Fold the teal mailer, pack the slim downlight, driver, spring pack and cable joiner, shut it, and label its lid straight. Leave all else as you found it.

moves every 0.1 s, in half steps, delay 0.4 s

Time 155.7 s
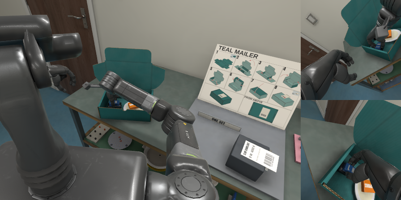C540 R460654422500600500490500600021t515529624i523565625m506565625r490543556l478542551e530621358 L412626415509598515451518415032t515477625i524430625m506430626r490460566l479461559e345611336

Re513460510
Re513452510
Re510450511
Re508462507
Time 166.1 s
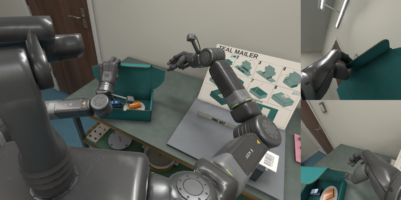C540 R528608435427567515521500598028t515525624i524568626m506568625r490540566l479539560e583607335 L468605427507529595498596471002t515454620i523437625m507438628r489458556l478459551e385621363

Li501493500r501501507
L497502501498500499500t500505501m500502498l500500503
Li500501501m500504499r500499504l500500502
L497492486i500503500m500506499r499500502l500500502
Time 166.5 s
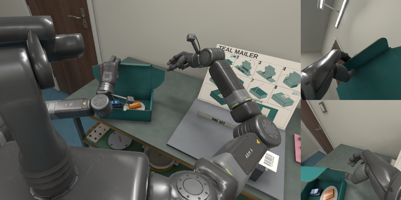C540 R528608435427567515521500598028t515525624i524568626m506568625r490540566l479539560e583607335 L468606427507530595497595470021t515465622i523429625m506430627r490458559l478459553e385622363

L494478464i500504500m500507499
L474468450488504493500i500505500m500508500e471486494
L437462449467510480500e434474482
L403466463449516469500i499504500m500506500e397466462
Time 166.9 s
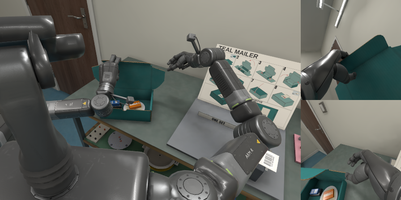C540 R528608435427567515521500598028t515525624i524568626m506568625r490540566l479539560e583607334 L468607428507530595498595470035t515474624i524422625m506425624r491460565l478460557e385622363

L386480481438522463500m500505499r500499501e374460438
L382490495435524461500m500505499e370452422
L385498506433524460500e378448411
L393506515432522462500i500499500m499509498r500499501e399450412
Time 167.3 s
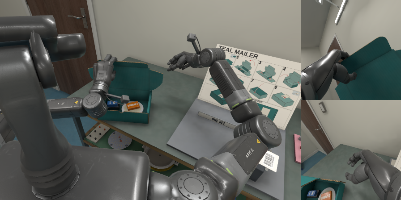C540 R528608435427566515521500598028t515525624i524568626m506568625r490540566l479539560e583607334 L463602420512539591502592460031t515474624i524426625m506431625r490460566l478461559e379619362

L405518534432522462500i500502500m499513497
L414526554433522460500m498516496
R501500503 L432532576436520462500i500504499m498519495r500499502e502504501
L448538595441520467500m497521494e535518542
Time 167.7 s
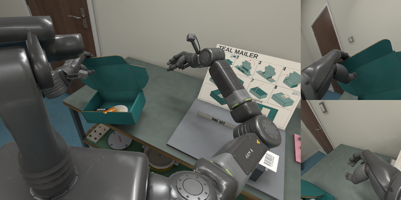C540 R528608435427567515521500598028t515525624i524568626m506568625r490540566l479539560e583607335 L441599417538567564514564425034t515474624i524426626m507425627r490460566l478461559e354610347

L484546600451520473500m497522494e559520568
L539556591469514486500m496523493
L566558565m496523493r499498502
L553550532i500501501m496521493
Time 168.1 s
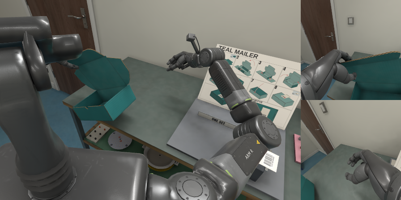C540 R528608434427567516521500598028t515525624i524568626m506568625r490540566l479539560e583607335 L424600424564572527514524404035t515475624i524427626m508422627r490460565l478461559e345604338

Li500503501
L510526494m498513496
Li500502500
Lm498512497r499500500
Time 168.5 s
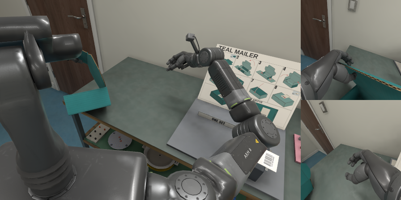C540 R528608435427567515521500598028t515525624i524568626m506568625r490540566l479539560e583607335 L426604442575566508507503400029t515475624i524429625m508433624r491459567l478461559e357607351

Lm498511497
Lm498510498r499501499
R503500499
Lm498508498
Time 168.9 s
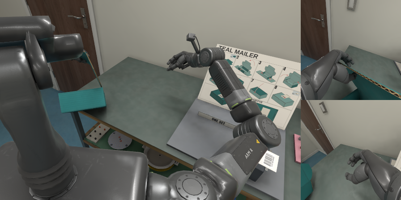C540 R528608435427567516521500598028t515525624i524568626m506568625r490540566l479539560e583607335 L427605443575566508508503400026t515474624i524432626m507435624r490459568l478461559e358607352

L512528496r499501499
Lm497506499
Lr499501498
Lm497505499
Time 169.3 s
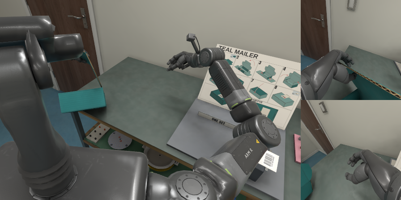C540 R528608435427567515521500598028t515525624i524568626m506568625r490540566l479539560e583607335 L427605443575566508508503400026t515474624i524432626m507436624r490459567l478461559e358607352

Lm498505499r500500499
Lm499504499
R496496495500502500500t500498500i500502499m500502500
R470482480499508497500t500496500i500503499m500504500 Lm500503500r500499501
